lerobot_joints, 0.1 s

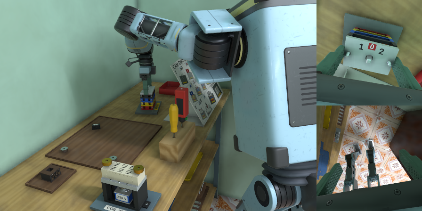R joints 101 37 -57 131 -76 116 -85, 330 -157 301, 0 0 -100, 0 -100 0, 110. L joints -53 138 43 76 115 -62 93, 561 378 107, -3 0 -100, 94 -33 -3, 89. Torso joints 458. Base. Camera -723 545 572, 91 -15 -39, -18 -98 -4
{"right_j1.pos": 101.2, "right_j2.pos": 37.0, "right_j3.pos": -56.5, "right_j4.pos": 131.3, "right_j5.pos": -76.4, "right_j6.pos": 115.6, "right_j7.pos": -84.8, "right_grip.pos": 100, "left_j1.pos": -52.6, "left_j2.pos": 138.4, "left_j3.pos": 43.3, "left_j4.pos": 75.5, "left_j5.pos": 114.8, "left_j6.pos": -62.4, "left_j7.pos": 92.7, "left_grip.pos": 81, "t1.pos": 458.5, "forward.pos": 0.0, "left.pos": 0.0, "turn_left.pos": 0.0}

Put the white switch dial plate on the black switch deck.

{"right_j1.pos": 101.2, "right_j2.pos": 37.0, "right_j3.pos": -56.5, "right_j4.pos": 131.2, "right_j5.pos": -76.5, "right_j6.pos": 115.6, "right_j7.pos": -84.8, "right_grip.pos": 100, "left_j1.pos": -52.8, "left_j2.pos": 138.5, "left_j3.pos": 43.3, "left_j4.pos": 75.3, "left_j5.pos": 114.9, "left_j6.pos": -62.4, "left_j7.pos": 92.6, "left_grip.pos": 78, "t1.pos": 458.4, "forward.pos": 0.0, "left.pos": 0.0, "turn_left.pos": 0.0}
